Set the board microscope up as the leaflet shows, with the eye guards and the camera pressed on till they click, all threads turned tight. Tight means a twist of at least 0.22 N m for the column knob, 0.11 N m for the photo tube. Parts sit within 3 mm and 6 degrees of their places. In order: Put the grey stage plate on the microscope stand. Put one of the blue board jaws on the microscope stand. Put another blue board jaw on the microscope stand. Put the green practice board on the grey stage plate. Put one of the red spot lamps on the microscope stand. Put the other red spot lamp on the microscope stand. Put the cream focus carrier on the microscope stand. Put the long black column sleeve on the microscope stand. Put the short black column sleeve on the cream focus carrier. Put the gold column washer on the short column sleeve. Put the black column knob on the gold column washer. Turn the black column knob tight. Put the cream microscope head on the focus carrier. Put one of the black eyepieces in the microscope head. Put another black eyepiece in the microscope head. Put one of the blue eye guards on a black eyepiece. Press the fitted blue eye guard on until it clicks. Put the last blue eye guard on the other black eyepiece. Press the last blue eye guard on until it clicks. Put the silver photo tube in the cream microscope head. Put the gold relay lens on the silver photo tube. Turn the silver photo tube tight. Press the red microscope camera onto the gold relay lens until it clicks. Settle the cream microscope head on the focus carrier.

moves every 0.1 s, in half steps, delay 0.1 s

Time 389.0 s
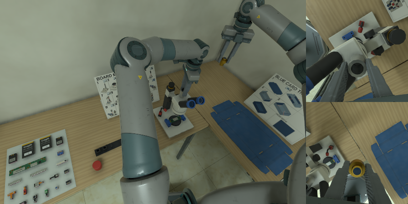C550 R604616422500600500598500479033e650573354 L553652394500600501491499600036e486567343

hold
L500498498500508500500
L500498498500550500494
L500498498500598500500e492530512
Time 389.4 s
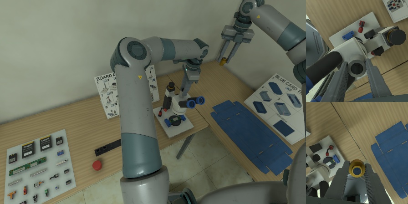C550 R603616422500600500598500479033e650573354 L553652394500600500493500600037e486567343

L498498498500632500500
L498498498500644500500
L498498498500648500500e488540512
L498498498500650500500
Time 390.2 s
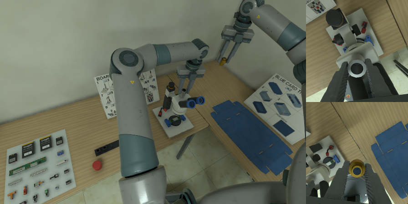C550 R603616422500600500598500479033e650573354 L553652394500600501600500501037e482578346

L500498498500644502500
L500498498500642502500
L500498498500642502500e500528508
L500498498500644500500
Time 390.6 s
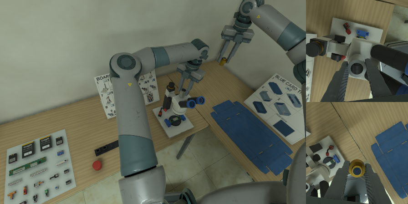C550 R603616422500600500598500479033e650573354 L553652394500600501559501419037e481584348

L500498498500644500500e500522506
L500498498500644502500
L500498496500642502500
L500498496500642502500e504520506
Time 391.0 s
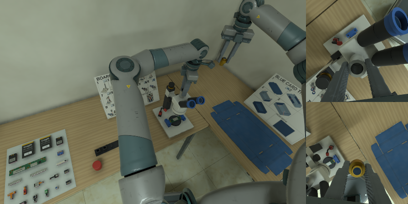C550 R603616422500600500598500479033e650572354 L553652394500600501479501402037e481587348

L500498496500642500500
L500498496500644500500
L500498496500644502500e504522506
L500498496500644502500
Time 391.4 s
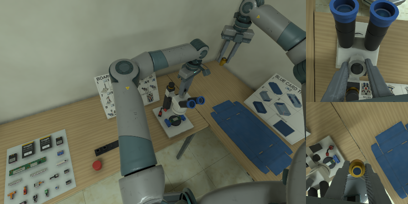C550 R603616423500600500598500479033e650573354 L553652394500600501413500451037e480591349

L500498496500644502500e504516504
L500498496500642502500
L500498496500642502500
L498498496500642502500e506518506
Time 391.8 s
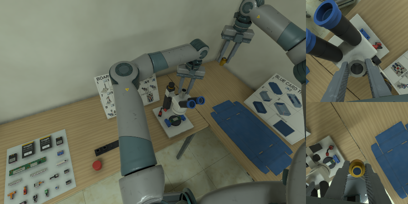C550 R603616422500600500598500479033e650573354 L553652394500600501402500522037e480592349

L498498496500632502500
L498498498500592500500
L498498498500548500500
hold
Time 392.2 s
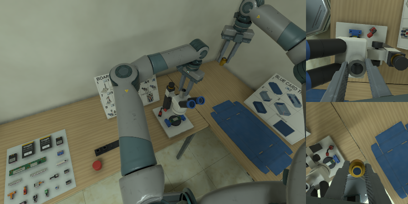C550 R604616422500600500598500479033e650572354 L553652394500600500440500580037e480595350

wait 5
L498496496
hold
hold
L498496496500500500510
L498496496500500500507
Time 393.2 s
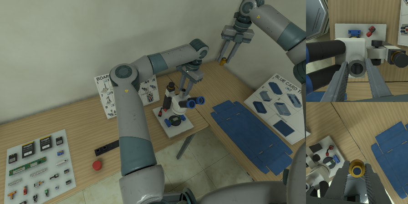C550 R604616423500600500598500479033e650573354 L553652394500600501441500581037e480595350

hold
hold
L500500498500490500500
L500500498500452500500e506490500
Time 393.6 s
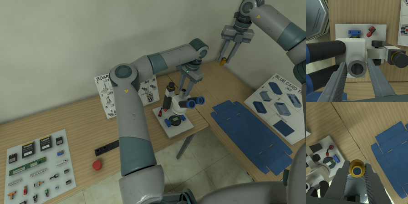C550 R603616422500600500598500479033e650572354 L553652394500600500441500581044e480595350

L500498498502412500500
L498496498502382500500
L498496496502370500500
L498498496500368498500e504490500
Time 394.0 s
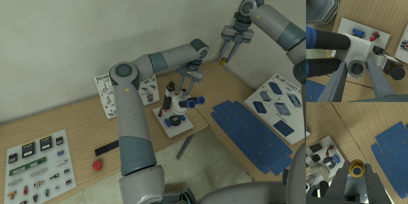C550 R603616422500600500598500479033e650573354 L553652394500600501414499551044e480593350

L500498496500366498500
L500498498500366498500
L500498498500366500500e508488500
L498498498500368500500
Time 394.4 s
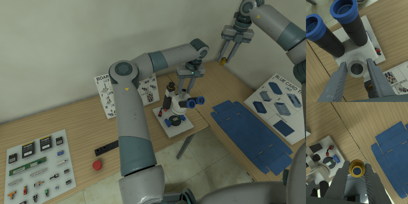C550 R603616422500600500598500479033e650573354 L553652394500600501403500475044e480591349

L500498496500368500500
L500498496502368500500e504488498
L498498496502366500500
L498498498502366500500e508482498
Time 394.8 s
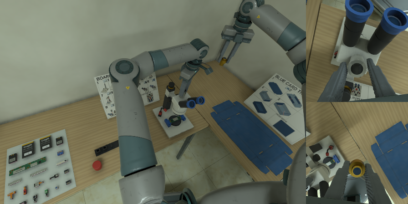C550 R603616422500600500598500479033e650572354 L553652394500600501449500414044e480589349

L500498498500366498500
L500498498500368498500e508482498
L500498498500378498500
L498498498500414500500
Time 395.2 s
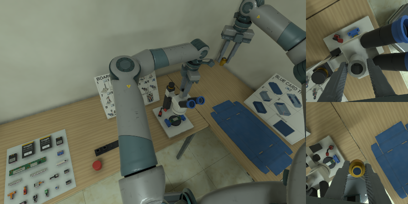C550 R603616422500600500598500479033e650573354 L553652394500600501525501403044e481586348

L498498496500456500460
L498498496500486500460
L498498496500498500464
hold
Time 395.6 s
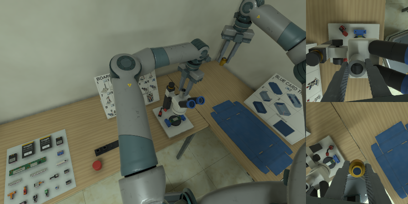C550 R603616422500600500598500479033e650572354 L553652394499600501558501419036e481584348

L498498496500510500500
L500498496500552500500
L500498496500596500500e502516504
L500498496500628500500
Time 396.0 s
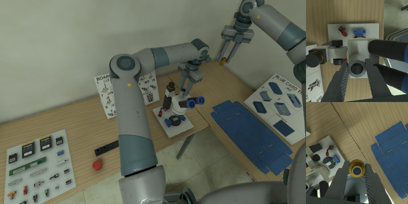C550 R604616422500600500598500479033e650572354 L553652394499600501551501414036e481584348

L500498496500638500500
L500498496500642500500e500522506
L500498496500644500500
L500498496500644500500
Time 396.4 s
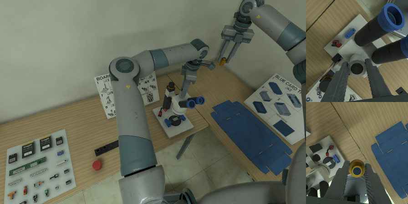C550 R603616423500600500598500479033e650573354 L553652394500600501477501403036e480588348

L500498496500644502500e504522506
L500498498498630502500
L500498496500610500500
L498498496500576500500
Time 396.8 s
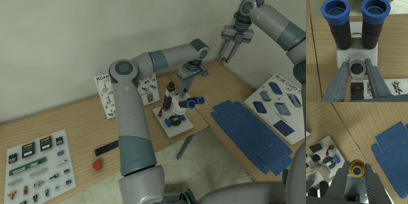C550 R603616422500600500598500479033e650573354 L553652394500600501412500452036e480591349

hold
L498498498
hold
hold
